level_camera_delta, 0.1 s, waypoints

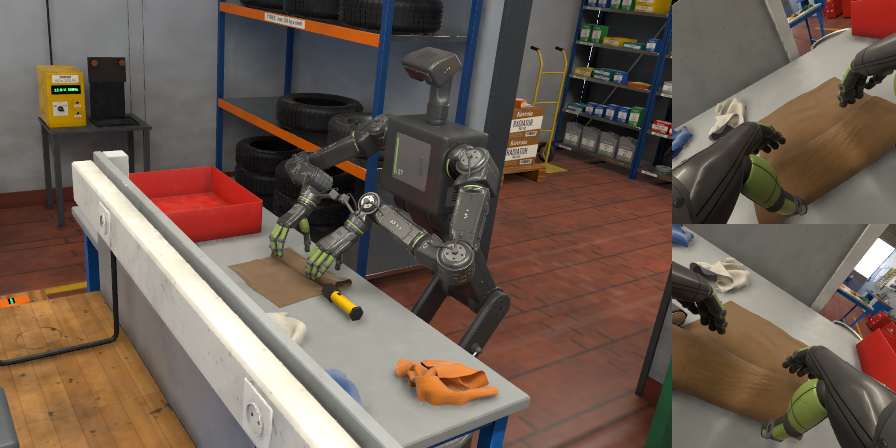R -64 779 1803, 6 98 -17, -80 -5 -60, 83, tips 15 -2 124, 21 96 126, 4 96 126, -12 96 122, -27 95 107. L 28 779 1688, -14 98 12, 80 4 60, 84, tips 15 3 125, 21 -96 125, 4 -96 126, -13 -96 122, -28 -97 106. Base. Camera 1670, 3 36 93, 100 -8 0

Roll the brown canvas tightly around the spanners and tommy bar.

R502513502501500499501t500500500i500500500m500501500r500501500l500502499 L502513502501500499499t500498500i500502500m500499500r500499500l501501501 B500500500
